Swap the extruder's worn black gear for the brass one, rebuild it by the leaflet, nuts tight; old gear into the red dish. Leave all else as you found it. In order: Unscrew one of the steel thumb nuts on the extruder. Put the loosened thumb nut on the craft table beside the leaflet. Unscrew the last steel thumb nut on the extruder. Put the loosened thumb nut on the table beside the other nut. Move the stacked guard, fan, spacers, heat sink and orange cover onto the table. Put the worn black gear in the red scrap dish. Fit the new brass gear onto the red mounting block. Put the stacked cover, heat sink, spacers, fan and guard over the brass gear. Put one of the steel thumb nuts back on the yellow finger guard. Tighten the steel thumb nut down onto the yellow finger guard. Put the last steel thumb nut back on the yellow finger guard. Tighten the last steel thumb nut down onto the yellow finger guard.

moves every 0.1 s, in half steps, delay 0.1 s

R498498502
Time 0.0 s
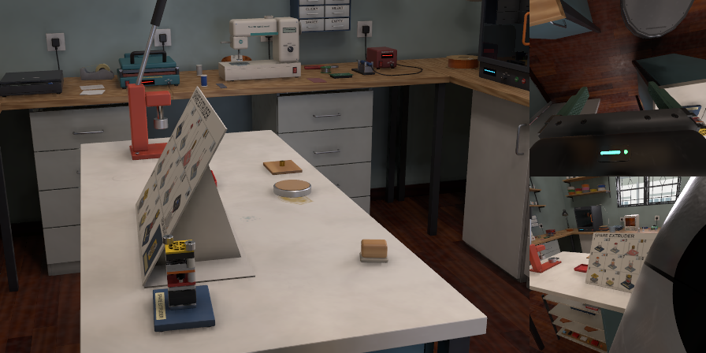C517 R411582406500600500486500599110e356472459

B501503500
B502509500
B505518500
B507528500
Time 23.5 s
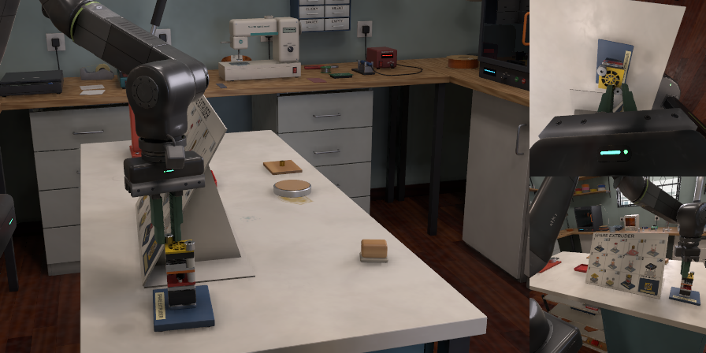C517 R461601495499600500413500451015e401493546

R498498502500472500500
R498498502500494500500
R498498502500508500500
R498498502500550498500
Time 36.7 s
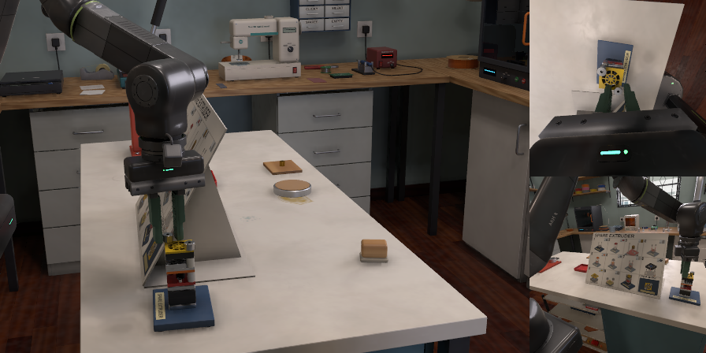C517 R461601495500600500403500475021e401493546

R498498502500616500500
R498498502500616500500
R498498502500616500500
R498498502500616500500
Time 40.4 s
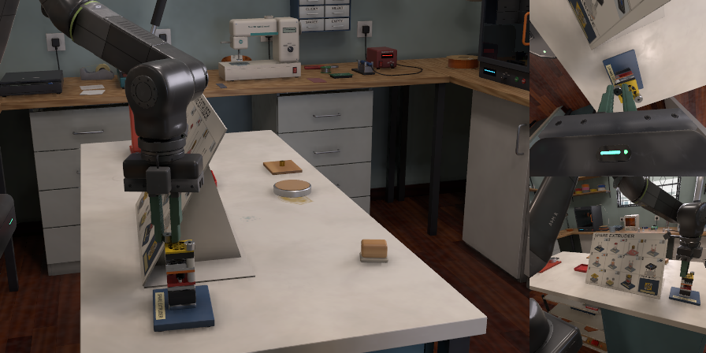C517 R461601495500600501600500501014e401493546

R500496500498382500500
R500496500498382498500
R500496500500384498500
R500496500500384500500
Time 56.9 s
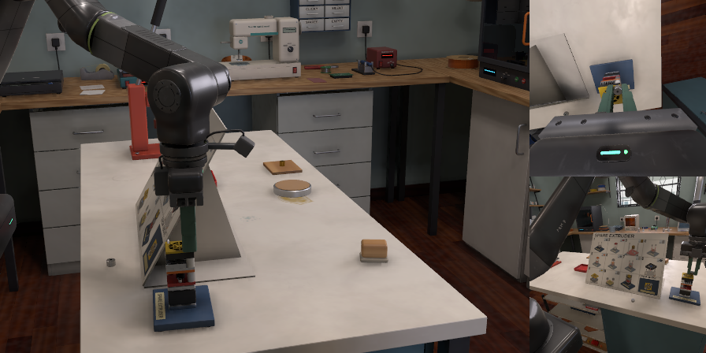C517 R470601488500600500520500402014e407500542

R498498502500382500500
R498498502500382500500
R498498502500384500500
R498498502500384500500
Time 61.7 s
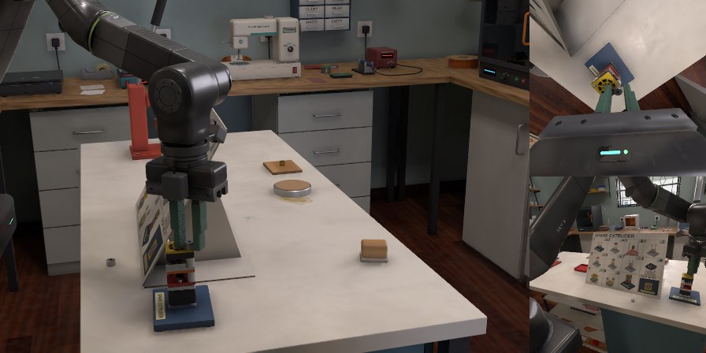C517 R470601488500600500587500450021e407500542

R498498502500618500500
R498498502500618500500
R498498502500616500500
R498496502500608500489
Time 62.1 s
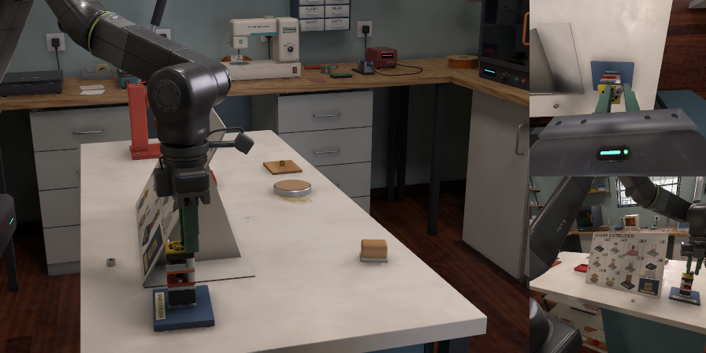C517 R470601488500600500516500401021e407500542

R498498502500570500500
R498498502498528500500
R498498502500508500500
hold
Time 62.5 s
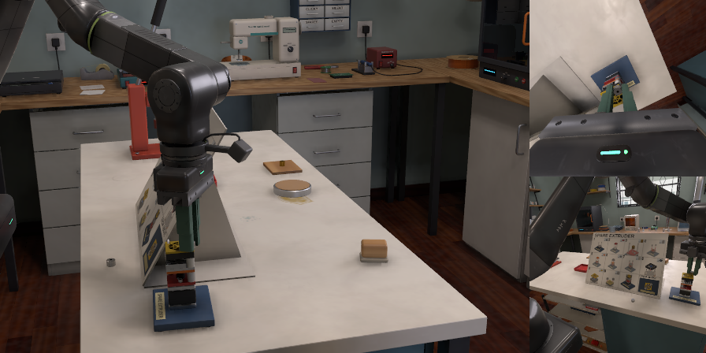C517 R470601488500600500473500404015e407500542

R498498502500500500495
R498498502500500500504
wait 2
R498498502500450500500
R498498502500400500500
R498498502500384500500
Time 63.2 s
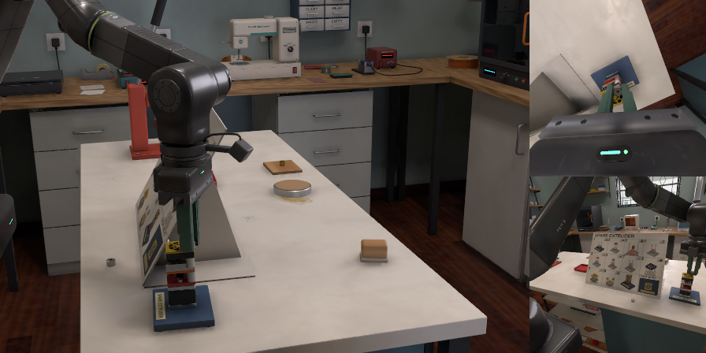C517 R470601488500600500487500401015e407500542

R498498502500384500500
R498498502500382500500
R498498502500382498500
R498498502500384498500
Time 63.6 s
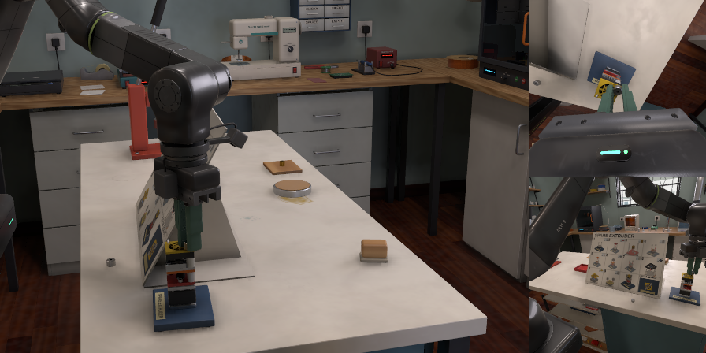C517 R470601488500600500569500427015e407500542

R498498502500384500500
R498498502500382500500
R498498502500382500500
R498498502500384500500
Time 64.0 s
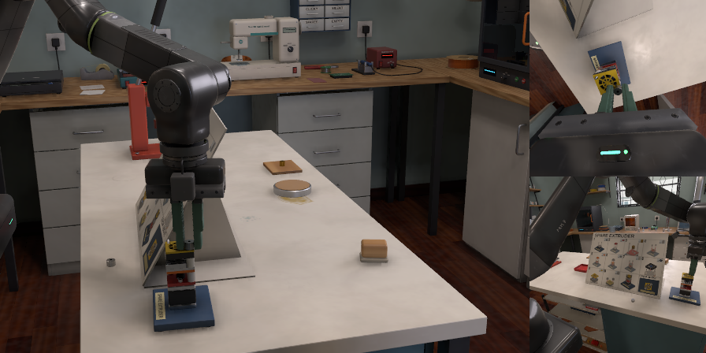C517 R470601488500600501600500508015e407500542

R498498502498384500500
R498498502500382500500
R498498502500382500500
R498498502500384500500
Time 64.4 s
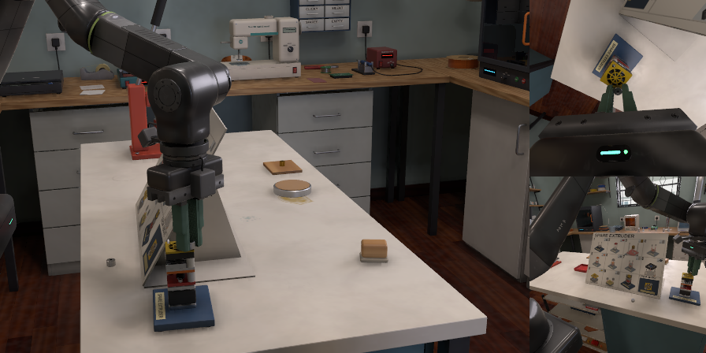C517 R470601488500600500556500583015e407500542

R498498502500384500500
R498498502500382500500
R498498502500382500500
R498498502500384500500
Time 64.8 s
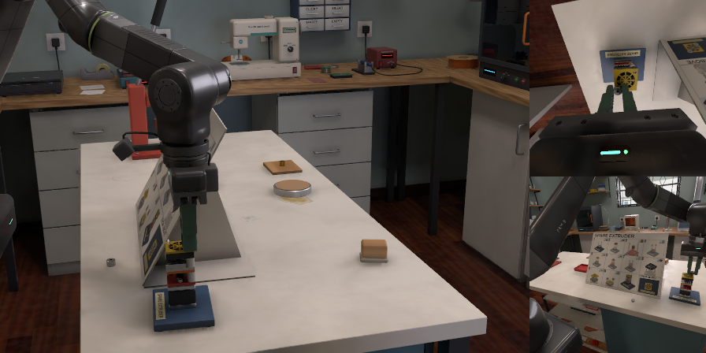C517 R470601488499600500471500596015e407500542

R498498502500384500500
R498498502500382500500
R498498502500382500500
R498498502500384500500
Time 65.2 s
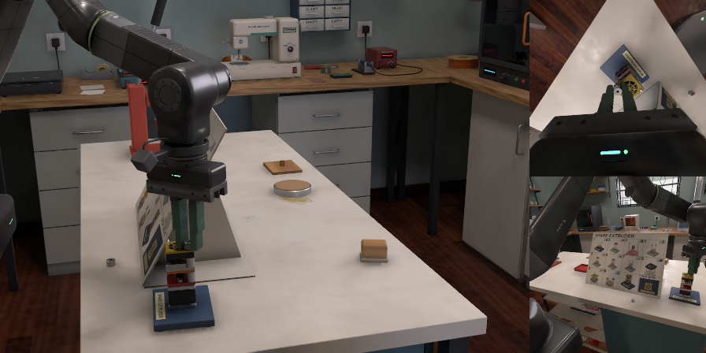C517 R470601488500600500407500537015e407500542

R498498502500384500500
R498498502500382500500
R498498502500390500510
R498498502500430500506
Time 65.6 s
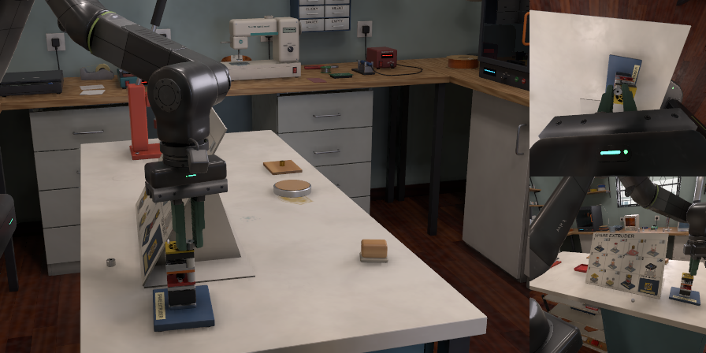C517 R470601488500600500413500451015e407500542

R498498502500472500500
hold
R498498502500506500500
R498498502500550500500
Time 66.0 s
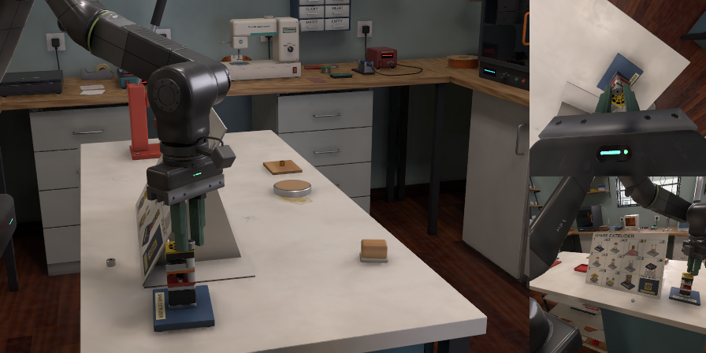C517 R470601488500600500433500426021e407500542

R498498502500594500500
R498498502500614500500
R498498502500616500500
R498498502500616500500
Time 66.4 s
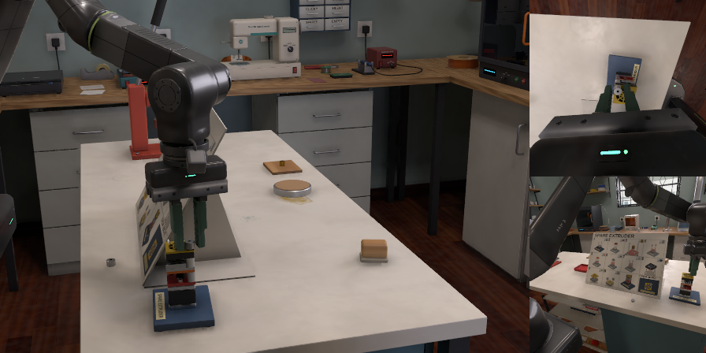C517 R470601488500600500403500476021e407500542

R498498502500618500500
R498498502500618500500
R498498502500616500500
R498498502500616500500
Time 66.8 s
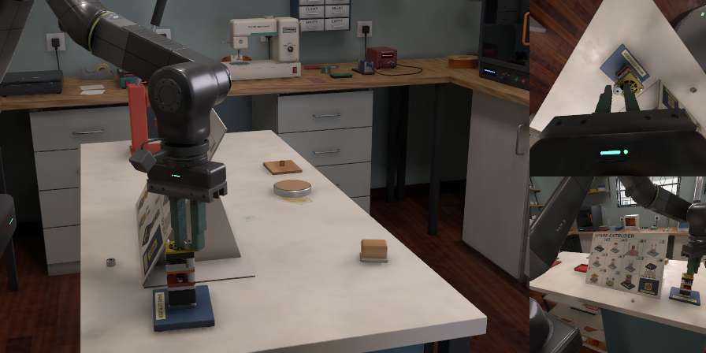C517 R470601488500600500420500560021e407500542

R498498502500618500500
R498498502500618500500
R498498500500616500500
R498498500500616500500
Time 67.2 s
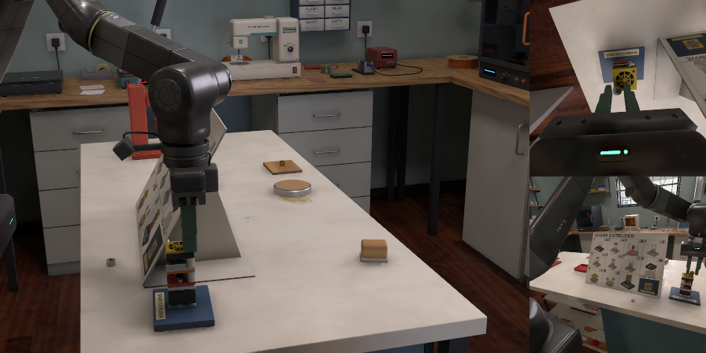C517 R470601489500600500497500600021e407500542

R498498502500618500500
R498496502500618500500
R498496502500616500500
R498498502500616500500
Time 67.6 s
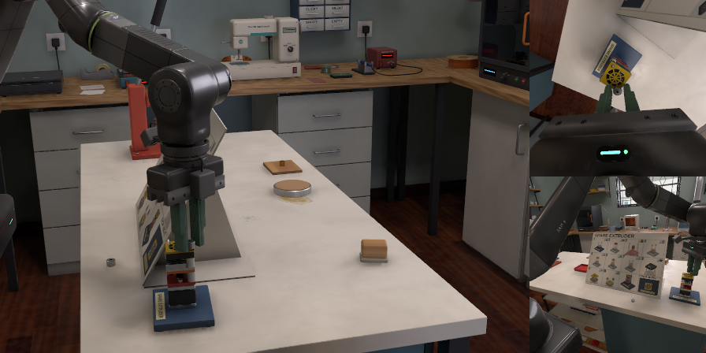C517 R470601488500600501576500565021e407500542

R498498502500618500500
R498498502500618500500
R498498502498616500500
R498498502498616500500
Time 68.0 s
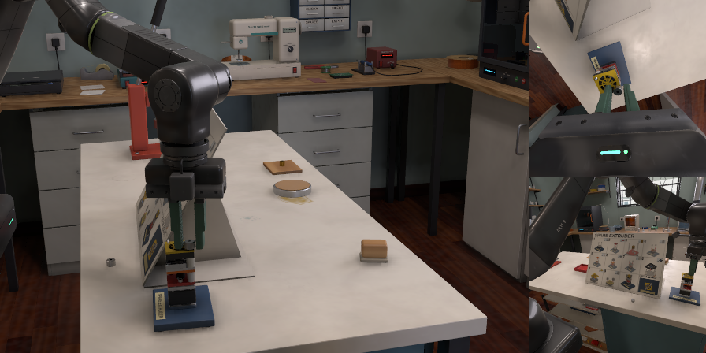C517 R470601488500600501598500481021e407500542

R498498502500616498500
R498498500500618498500
R498498502500618500500
R498498502500616500500
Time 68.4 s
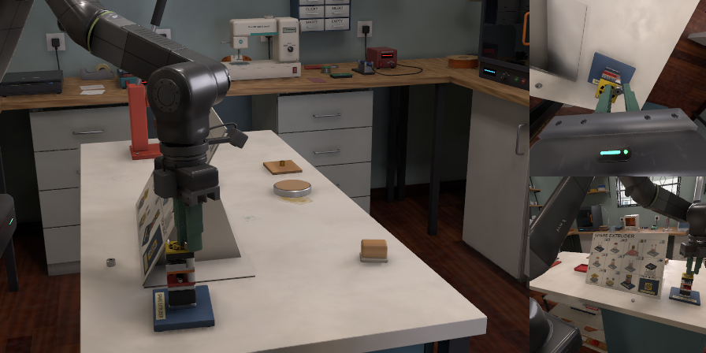C517 R470601488500600500547500412021e407500542

R498498502500608500489
R498498502500570500500
R498498502500530500500
hold
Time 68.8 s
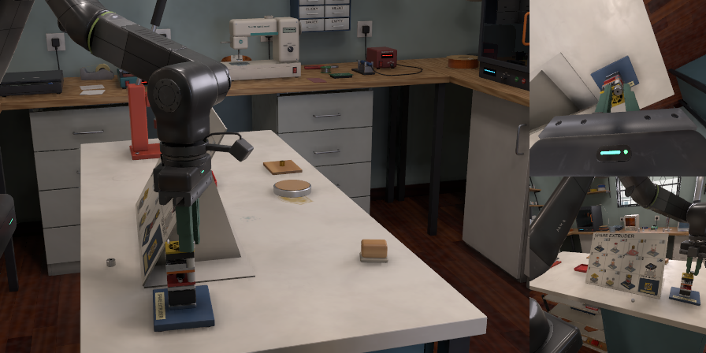C517 R470601488500600500476500403021e407500542

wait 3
R498498502500500500495
hold
hold
R498498502500450500500
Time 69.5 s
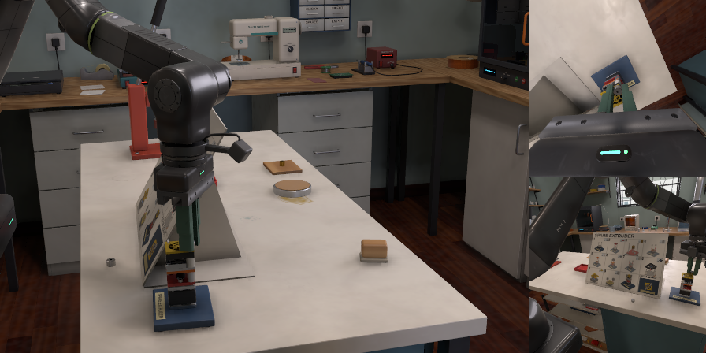C517 R470601488500600500472500404014e407500542

R498498502500400500500
R498498502500384500500
R498498502500384500500
R498498502500384500500
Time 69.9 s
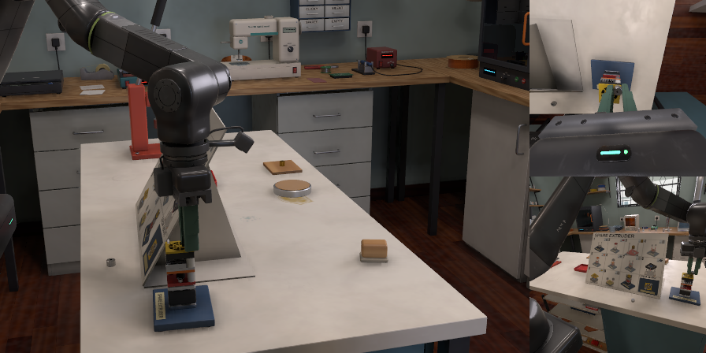C517 R470601488500600500541500409014e407500542

R498498502500382500500
R498498502500382500500
R498498502500384500500
R498498502500384500500
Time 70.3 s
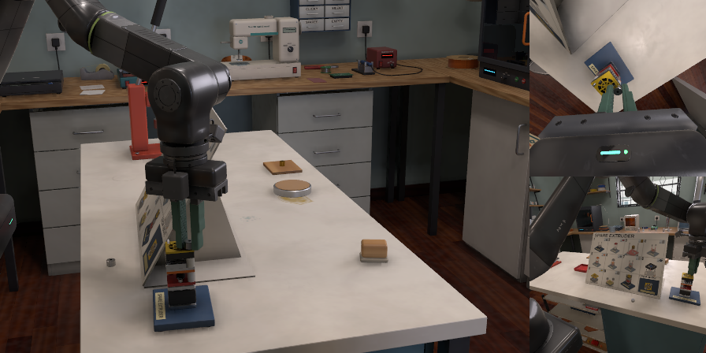C517 R470601488500600500597500475014e407500542

R498498502500382500500
R498498502500382500500
R498498502500384500500
R498498502500384500500
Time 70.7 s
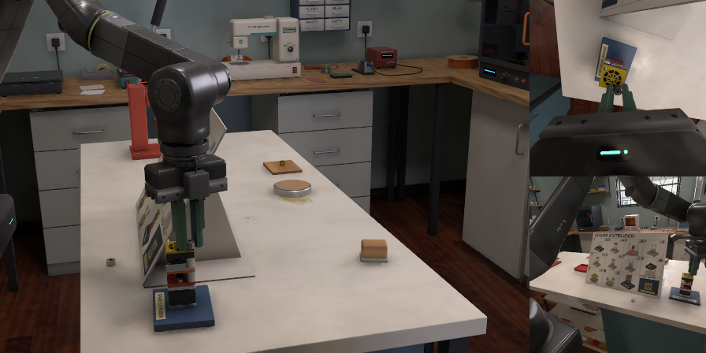C517 R470601488500600500580500560014e407500542

R498498502500382500500
R498498502500382500500
R498498502500384500500
R498498502500384500500
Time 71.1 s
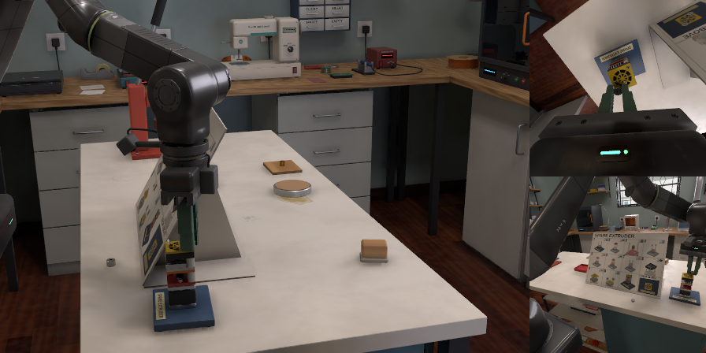C517 R470601488500600500504500600014e407500542

R498498502500382500500
R498498502500382500500
R498498502500384500500
R498498502500384500500
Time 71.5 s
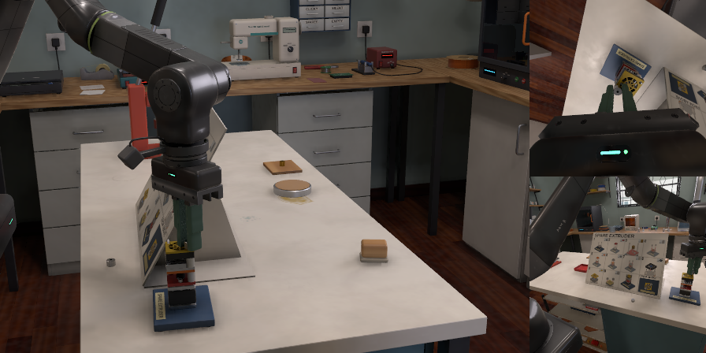C517 R470601488500600500425500566014e407500542

R498498502500382500500
R498498502500382500500
R498498502500384500500
R498498502500384500500
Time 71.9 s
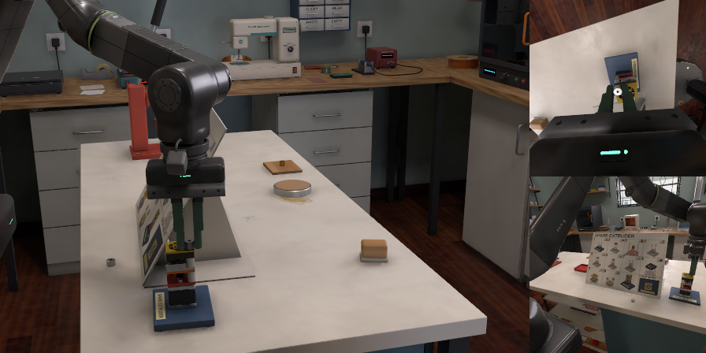C517 R470601488500600500402500483014e407500542

R498498502500390500510
R498498502500428500507
R498498502500472498500
R498498502500494498500
